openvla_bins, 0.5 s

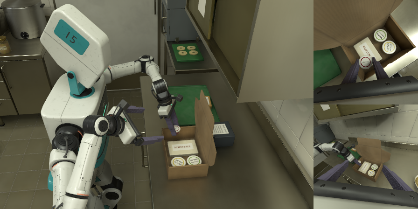R -25 74 1020, 61 4 79, 52 73 -44, 128. L 94 126 1377, 31 81 50, -32 58 -75, 47. Base. Camera 1916, 0 -79 -61

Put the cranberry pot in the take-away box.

128 128 128 128 128 128 255 127 155 98 128 140 137 66 128 128 128
